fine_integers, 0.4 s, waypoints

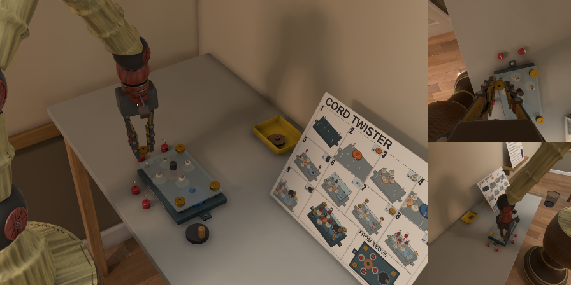R 431 316 108, 1 0 -100, 99 -13 1, 24. Base. Camera 42 -740 1034, 38 67 -64, 87 -50 -1
43110,31571,10753,23604,20709,144,2408,0,0,0

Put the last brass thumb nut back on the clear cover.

43601,31378,10285,20329,23923,90,12,-27,-25,0
